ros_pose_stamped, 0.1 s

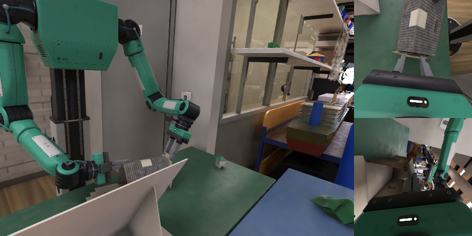R 430 36 107, 8 100 -6, -38 9 92, 1. L 502 205 127, -9 -42 -90, -98 22 -1, 39. Base. Camera 1081 -341 488, -69 69 -24, 69 72 7
right_pose: {position: {x: 0.4299, y: 0.0359, z: 0.1071}, orientation: {x: -0.116, y: 0.720, z: 0.665, w: 0.160}}
right_gripper: {position: 0.0012}
left_pose: {position: {x: 0.5019, y: 0.2047, z: 0.1271}, orientation: {x: 0.608, y: -0.763, z: 0.141, w: 0.171}}
left_gripper: {position: 0.0388}
base: {forward: 0.0000, left: 0.0000, turn_left: 0.000}

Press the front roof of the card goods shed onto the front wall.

right_pose: {position: {x: 0.4297, y: 0.0362, z: 0.1070}, orientation: {x: -0.118, y: 0.719, z: 0.666, w: 0.162}}
right_gripper: {position: 0.0000}
left_pose: {position: {x: 0.5021, y: 0.2044, z: 0.1262}, orientation: {x: 0.608, y: -0.762, z: 0.141, w: 0.170}}
left_gripper: {position: 0.0310}
base: {forward: -0.0001, left: 0.0001, turn_left: 0.000}
